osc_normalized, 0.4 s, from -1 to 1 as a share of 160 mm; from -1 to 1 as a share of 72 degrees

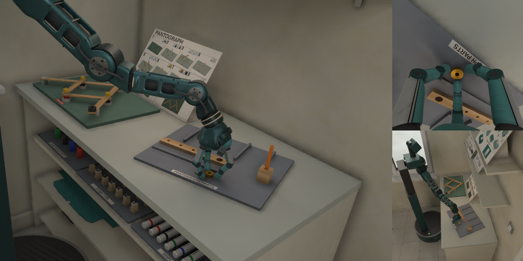R 269 -558 806, 0 0 -100, -12 99 0, 35, tips 0 -26 152, 22 13 152, -22 13 152. Base. Camera -629 -916 1393, 82 38 -43, 47 -88 12

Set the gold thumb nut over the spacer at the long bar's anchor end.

[0.000, 0.000, 0.000, 0.000, 0.000, 0.000, 0.66, 0.000, 0.037, 0.000, -0.025, -0.016, -0.001, 0.025, -0.016, -0.001, 0.000, 0.000, 0.000]
